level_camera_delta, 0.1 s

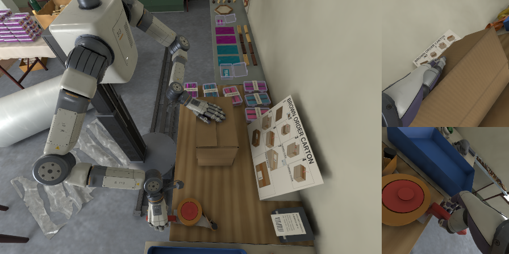R -153 883 124, 0 100 0, 10 0 -100, 18, tips 16 30 124, 20 64 126, 4 63 125, -12 61 121, -27 61 109. L 42 770 558, 38 91 -19, -82 42 39, 30, tips 57 -103 74, 27 -143 97, 5 -154 102, -17 -145 98, -40 -122 86. Base. Camera 1719, -4 82 56, 100 5 0

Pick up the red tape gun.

R479501502500500500485t497504499i500496499m500498499r500501500l500499500 L499511502503500504499t506504502i499505505m500505505r500505506l500501501 B500500500
